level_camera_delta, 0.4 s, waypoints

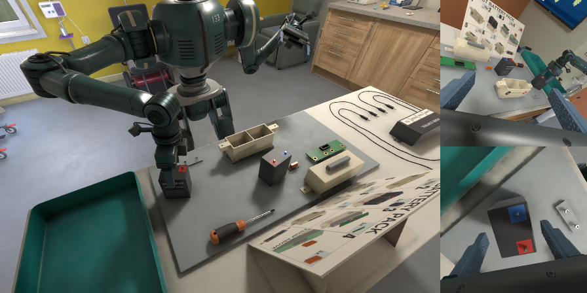R -151 452 366, -9 100 -1, -2 1 100, 78. L 279 289 830, -20 20 -96, -91 -40 10, 110. Base. Camera 571, -2 70 71, 100 3 0

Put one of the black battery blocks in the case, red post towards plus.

R498520500500501500500 L500500500 B500501500
